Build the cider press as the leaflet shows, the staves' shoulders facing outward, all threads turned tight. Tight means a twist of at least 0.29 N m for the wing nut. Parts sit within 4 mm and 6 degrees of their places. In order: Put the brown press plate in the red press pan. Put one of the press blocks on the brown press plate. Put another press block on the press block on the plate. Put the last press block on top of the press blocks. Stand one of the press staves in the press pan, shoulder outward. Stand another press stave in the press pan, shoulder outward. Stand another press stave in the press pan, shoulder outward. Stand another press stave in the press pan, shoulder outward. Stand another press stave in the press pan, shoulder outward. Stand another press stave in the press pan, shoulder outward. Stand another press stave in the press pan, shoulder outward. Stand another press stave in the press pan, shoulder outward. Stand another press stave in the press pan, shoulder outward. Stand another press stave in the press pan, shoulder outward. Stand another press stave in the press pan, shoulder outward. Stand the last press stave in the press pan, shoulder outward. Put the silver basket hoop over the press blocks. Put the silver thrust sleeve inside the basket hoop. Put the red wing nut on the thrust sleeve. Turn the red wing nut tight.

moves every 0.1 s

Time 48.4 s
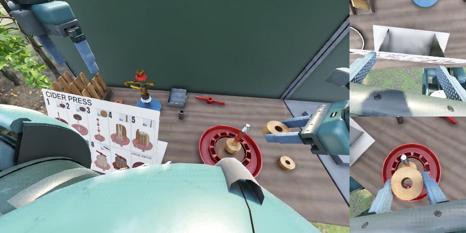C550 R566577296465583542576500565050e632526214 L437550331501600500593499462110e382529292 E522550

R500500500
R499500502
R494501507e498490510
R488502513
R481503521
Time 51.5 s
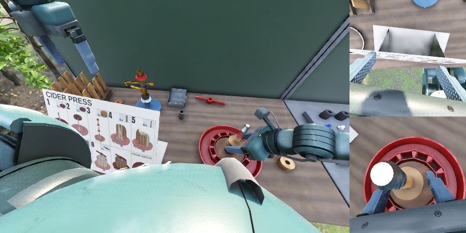C550 R556612306465583542576500565065e629534242 L437550331500600500593499462110e382529292 E522550

R502495498
R504489496
R508482492e505494481
R513478490499500500520e507499473
R524483489498500498500
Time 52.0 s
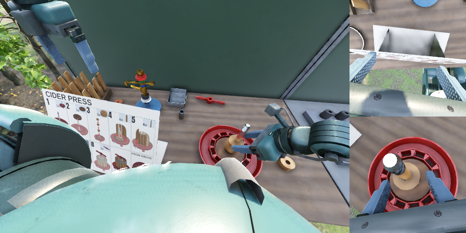C550 R559605303465584542576500565065e631531233 L437549331500600499593499462110e382529292 E522550

R535493489496500497500
R548505490494500495500
R559514491493500494500e504513469
R564519491492500493500
R565520491492500493500
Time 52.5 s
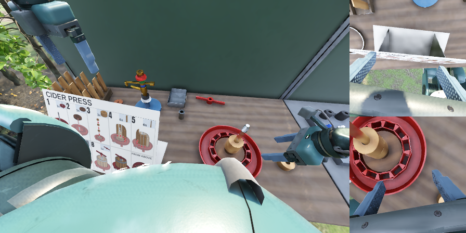C550 R587608298473591532576500564085e634536216 L437550331501600500593499462110e382529293 E522550

R563520492492500493500
R560520492492500493500
R549521493494500494500
R535523495496500496500
R519519498497500497500
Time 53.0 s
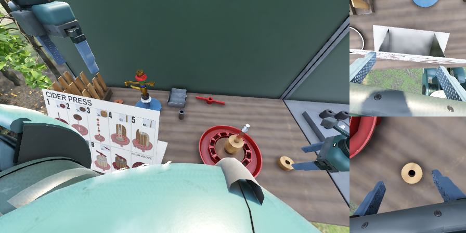C550 R615620294482596521576500565085e634539213 L437550331501600500593499462110e382529293 E522550

R507514500
R501507500
hold
hold
hold
